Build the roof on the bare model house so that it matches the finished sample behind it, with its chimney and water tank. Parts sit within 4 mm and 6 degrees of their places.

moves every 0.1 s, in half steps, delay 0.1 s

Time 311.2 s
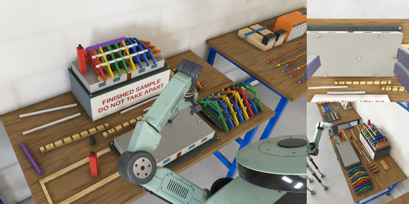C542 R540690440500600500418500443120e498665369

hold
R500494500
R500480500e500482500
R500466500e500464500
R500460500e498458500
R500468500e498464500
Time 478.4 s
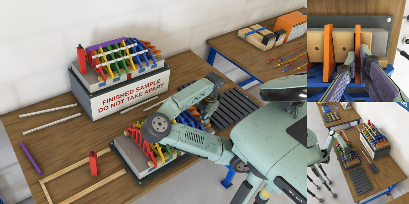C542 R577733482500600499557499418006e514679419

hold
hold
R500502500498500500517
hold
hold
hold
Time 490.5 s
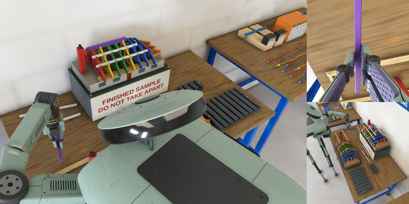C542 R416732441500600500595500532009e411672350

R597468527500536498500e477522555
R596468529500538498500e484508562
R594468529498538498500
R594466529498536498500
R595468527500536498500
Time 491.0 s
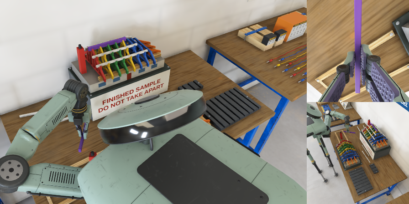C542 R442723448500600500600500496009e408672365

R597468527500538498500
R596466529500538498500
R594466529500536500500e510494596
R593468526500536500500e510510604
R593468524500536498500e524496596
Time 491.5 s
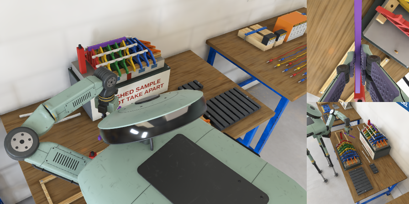C542 R469713456500600499592500461009e410666389

R594468520500536498500e536480587
R597466513500536498500
R599466505500538498500e544492588
R598466491500538498500e546506590
R592472479500534498500e549498575
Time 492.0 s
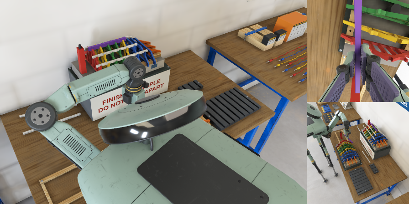C542 R495704460500600499573499432009e420663414

R583488473500526500500
R570508473498518500500
R542526484e519514536
R515530495500502498500e502540533
R502520498e496532520
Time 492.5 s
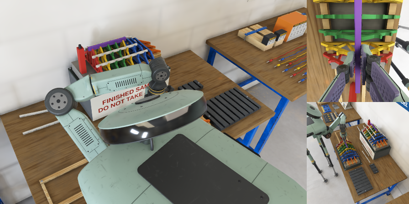C542 R515703454499600499557499418009e431662429

hold
hold
hold
R500504502
R500504500502500498500
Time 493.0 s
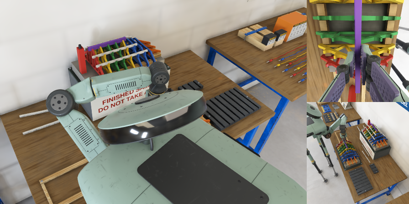C542 R515706454500600499557499418009e431666432

R500502500
hold
hold
R500502500
R500506500
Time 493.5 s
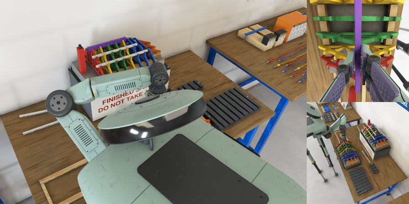C542 R515706454501600500557499418009e430667431

R500510500
R500510500
R500510500
R500510500
R500508500
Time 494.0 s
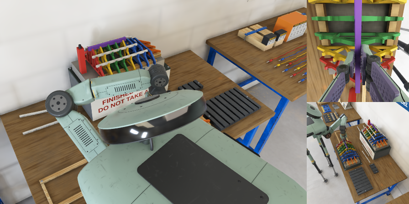C542 R515709454501600500557499418009e430668431

hold
hold
R500500500500500500500
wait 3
R500500500500500500515
hold
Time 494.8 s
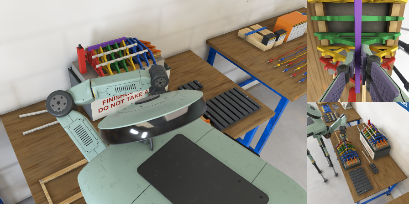C542 R515709454500600500557499418009e430668432

hold
hold
hold
hold
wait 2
R500488500
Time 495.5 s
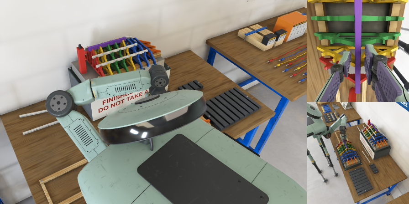C542 R515709454500600500557499418024e430668432

R498474500
R489456504
R474444509
R444458518
R415482528500502500500
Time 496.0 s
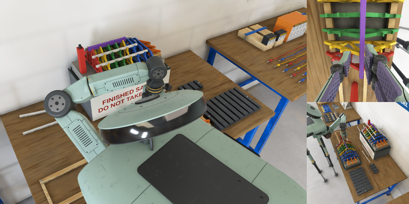C542 R511699456501600500557500418024e430665429

R402506532e448530451
R400520531e451520439
R402524530e456510432
R402528532500502502500e464508436
R404528532e470514447
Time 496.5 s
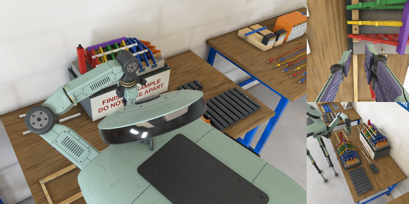C542 R484702464501600499556499417024e417671415

R404528530e474506444
R402528530e479508451
R402528532502502502500e481516462
R400530533e487502461
R402530532e490502467
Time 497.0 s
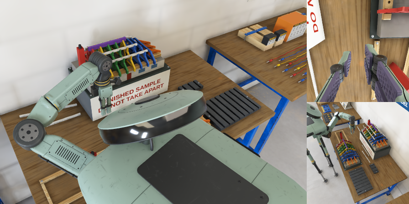C542 R458710473501600499554499416024e410675402

R401528529e489516482
R404528532502502500500e489524492
R404528532
R404528532
R404530532e502496502
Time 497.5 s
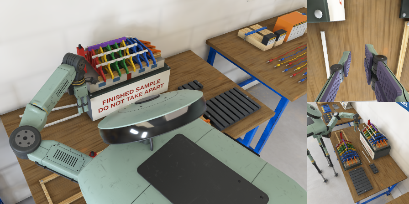C542 R430718481501600500554499416024e407679397

R404532532502502502500e504490509
R404536530
R413546530
R423562528
R432576523500502502500
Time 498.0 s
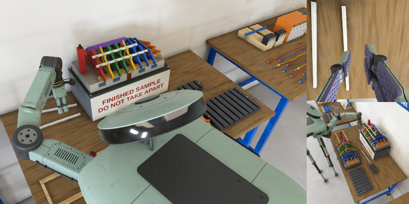C542 R405728489501600500553499415024e407682400

R454578517
R473576511502500502500
R489560506
R497540504502500502500
R502520502
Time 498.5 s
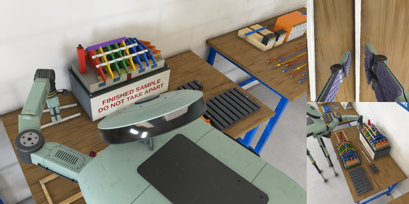C542 R395747492501600499552499415024e406692403

hold
hold
R500512500
R500522500
R500524498
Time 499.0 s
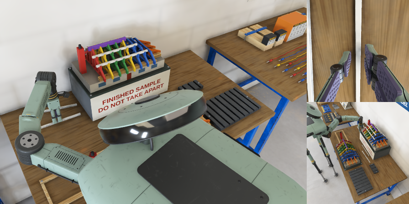C542 R395750492500600500552500415024e405694403

R500518500
R500510500
hold
hold
hold
R500498500500500500476
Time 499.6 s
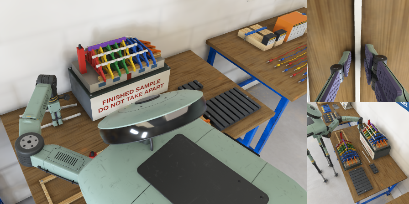C542 R395754492500600500552500415024e405696402

hold
hold
hold
hold
hold
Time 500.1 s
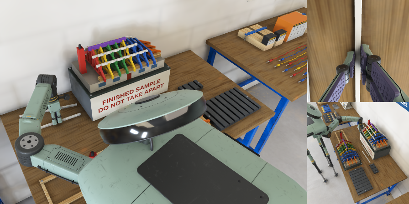C542 R395753492500600500552500415009e405695402

hold
hold
hold
hold
R500486500
R500468500
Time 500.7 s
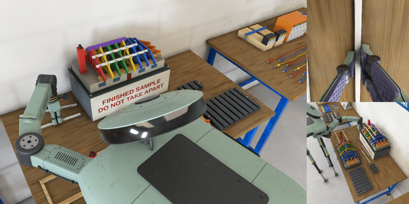C542 R395753492500600500552500415009e405695402

R500442500
R502422500
R502404500
R502396498
R505392495
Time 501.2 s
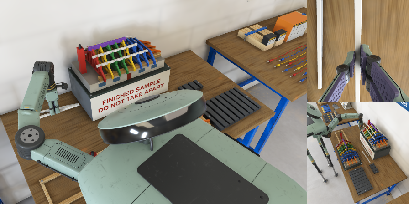C542 R396733492500600500552500415009e407687403

R510398492
R518402483
R530406473
R548428454
R564456441
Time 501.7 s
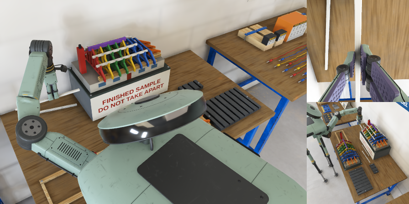C542 R401705487500600500552501415009e411673402

R577480440498498500500
R590492444
R598496456498498498500
R600498467
R605498472
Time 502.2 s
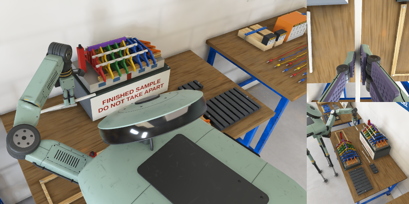C542 R424701473499600500553501415009e410667388

R606496478
R605496482498498498500
R610498481
R610498481e507496528
R610496481e504506542
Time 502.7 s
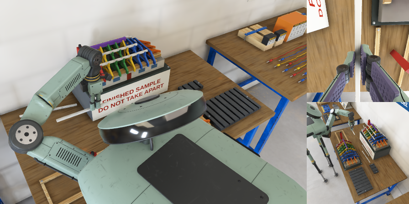C542 R453700467499600500554500416009e413661389

R607498482500498498500e510500545
R607498482e514502556
R606496480e516502562
R606496480e523504572
R605496482e531498571
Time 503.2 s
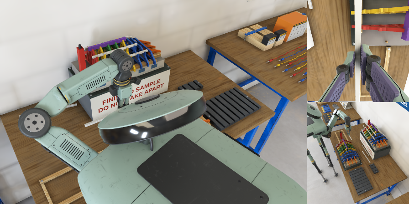C542 R483698461499600500555501416009e417661402

R607498482498498498500e539500581
R605496482e546492576
R608496480e556496580
R606496480e563504586
R608496480500498498500e573508588
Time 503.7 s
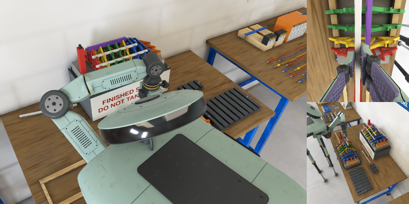C542 R512697456499600499556500417009e429659423

R605500482e580510583
R603508481e584504571
R593532483e575520566
R574558486e559530554
R544576492e530530534
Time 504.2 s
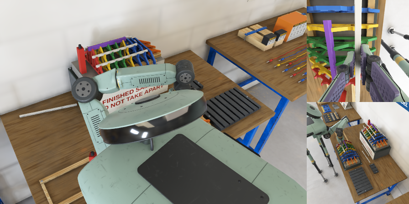C542 R539702451499600499556500417009e450662445

R521578498e506530520
R506564501
R500542502
R498522500
hold
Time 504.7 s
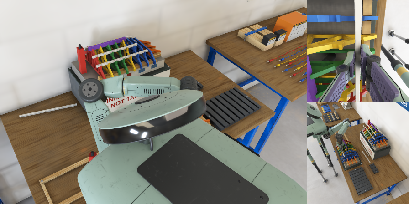C542 R544718450500600500556500417009e454669451

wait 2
R500502500
R500506500502500502500
R498510500
R500510500
R500510500
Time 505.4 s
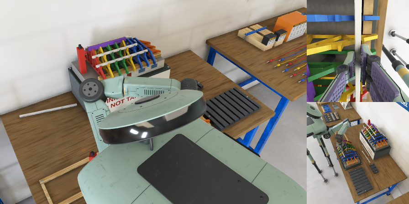C542 R543720450499600500557501418009e454669451

R500508500
R500506500
hold
hold
hold
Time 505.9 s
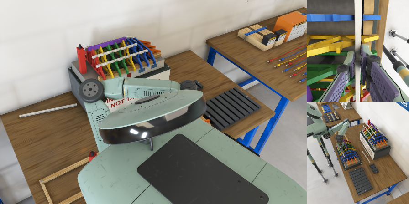C542 R543722450499600500557501418009e454670451

R500500500500500500515
hold
hold
hold
hold
hold
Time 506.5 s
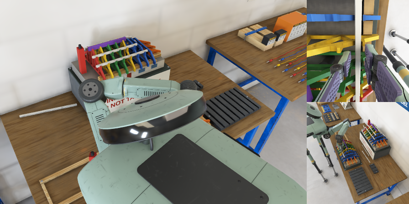C542 R543722450499600500557501418024e454670451

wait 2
R500488500
R500472500
R500450500
R498436502
R489420514
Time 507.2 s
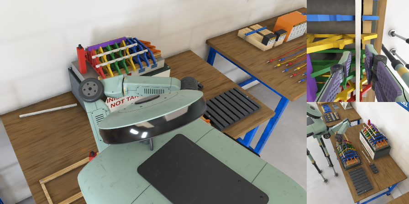C542 R543716450499600500556501417024e454667450

R476416528
R458438547
R443468564e465518491
R434494575
R430512578
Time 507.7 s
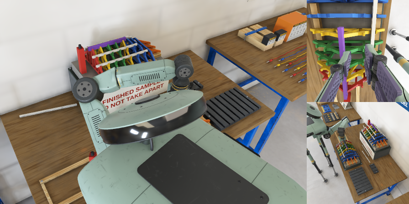C542 R535698460499600500556501417024e450664446

R431520574
R432524576504498503500
R434526577507498505500e471508482
R432526576509500506500e472492474
R432524574511500506500
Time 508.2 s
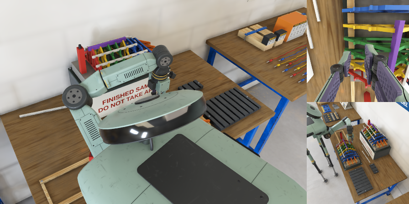C542 R516703481498600502557503418024e440671443

R432524576511500506500
R432528576511500508500
R434530575511500508500
R435538573511500506500
R440548570511498506500
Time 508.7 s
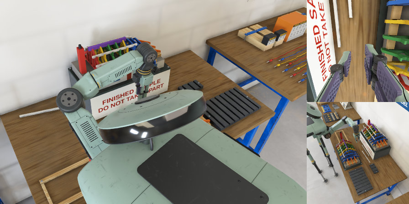C542 R497710502492599510557513419024e435673440

R450566556511498506500
R464582540511500506500
R479594522511500506500
R494598509509500506500
R499592506e489546504
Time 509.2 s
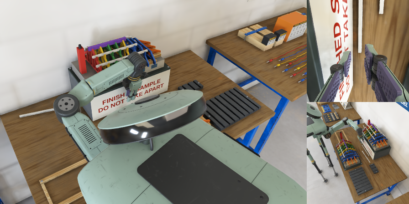C542 R485729515487597518557523421024e430682440

R494580509e491544504
R494560509e495530503
R495540507e499520504
R497518504
hold
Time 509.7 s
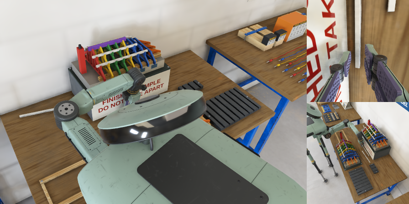C542 R484748517485597520556525421024e429692441

R500500500
hold
R500500500500500500496
hold
hold
hold
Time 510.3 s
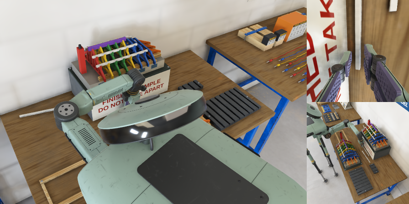C542 R484749517485597521556525421020e429692441

R500502500
R500512502
R497520504
R497522506
R497518504
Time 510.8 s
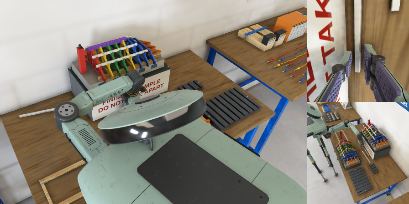C542 R484752517485597520556525421020e428693441

R500510502
hold
hold
R500502500500500500480
hold
hold
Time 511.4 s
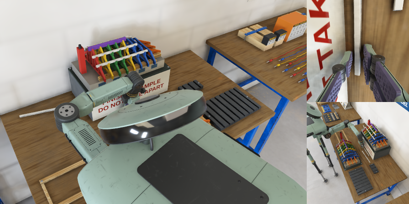C542 R483753518485597520556525421017e428694441

hold
hold
hold
hold
hold
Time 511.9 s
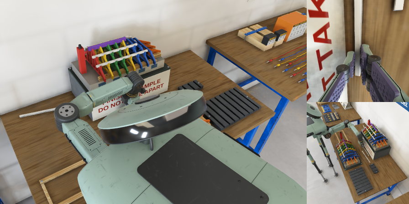C542 R483754518485597520556525421009e428694441

hold
hold
R502486498
R505468495
R506442491
R506420489
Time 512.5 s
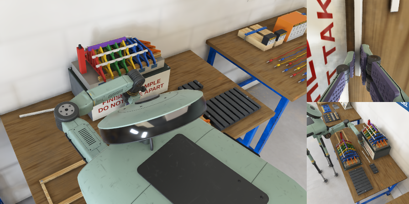C542 R484749517485597521556525421009e429693441

R507406485
R509402477
R517412456498500500500
R525428434e494468480
R530440418498500500500
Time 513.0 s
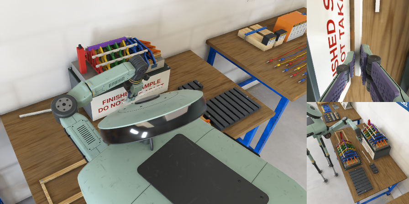C542 R487724509486597521556525421009e429680438

R531450412496500499500
R534454407
R534458407
R535460405496502497500
R534460407
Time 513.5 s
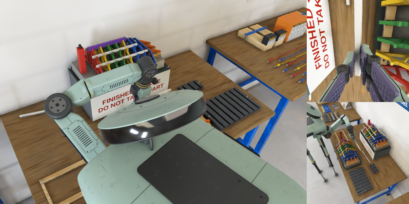C542 R497711484486597520556524421009e427672431

R534460407
R535460405496500499500
R535462405e510470490
R535466403
R535486405496500499500
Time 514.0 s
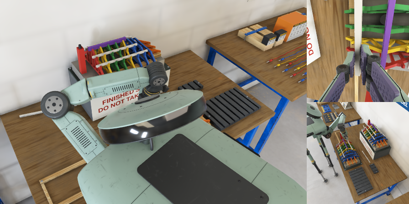C542 R506700458487597519555523420009e428663426

R534506407
R526536432496500497500
R516560458
R508558479
R504540491
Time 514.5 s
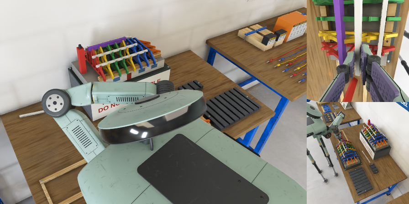C542 R513707440488598518555522420009e431658424

R503520496
hold
hold
R500500500e501508506
R500504500504500503500e504508513
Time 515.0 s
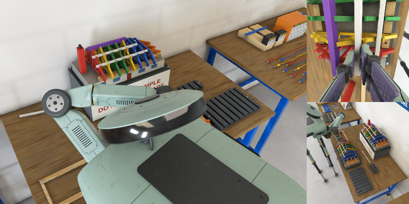C542 R513711439488598517556521419009e430659425

R500508500505500505500e509506516
R500510500e507510518
R500508500502500500500e503516517
R500506500e502512513
R500506500e501508506
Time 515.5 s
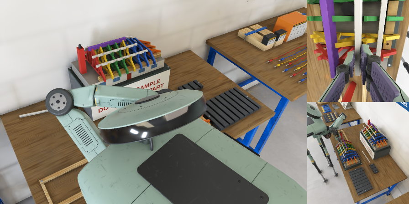C542 R513713439486597520555524420009e432662429

hold
hold
hold
R500500500500500500514
hold
hold
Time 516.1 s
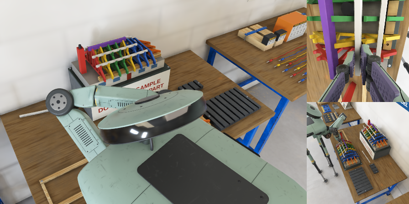C542 R513714439486597520555524420011e432663430

hold
hold
hold
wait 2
R503490496
R505474495
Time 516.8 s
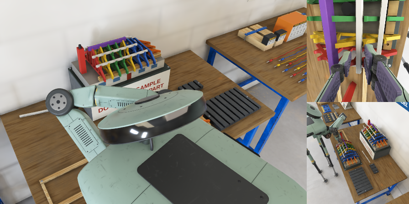C542 R513713439486597520555524420023e432663430

R506450491500498500500
R504432491500494500500
R490424498498484500500
R472432507498472500500
R452460515498464498500
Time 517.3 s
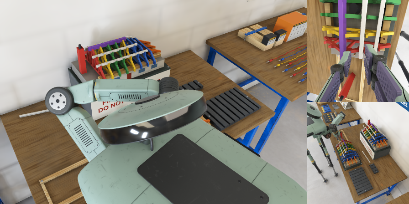C542 R512697438485597518562523425024e433657427

R437490518498462498500e459516461
R429510521498462500500e454528463
R431518521498464500500e457526459
R433520520498464498500e460524455
R433520520498462498500e462524456
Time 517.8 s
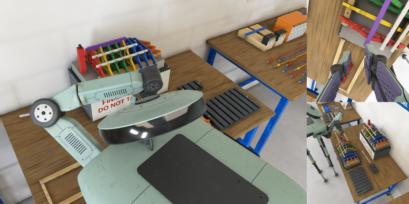C542 R495696443482598510584520450023e423661416

R433522520498462498500
R435522518500464498500
R433522520500464498500e474512446
R433522520500464500500e482492433
R435522520500464498500e489492441
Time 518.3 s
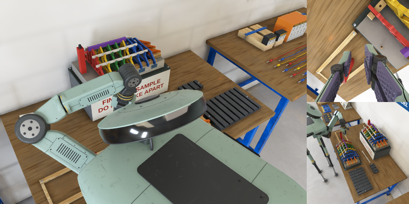C542 R477703448483599503597517483024e414667402

R433522518500462498500e485506452
R433522520500462498500
R435522520500464498500
R437522518500464498500
R433522520502462498500
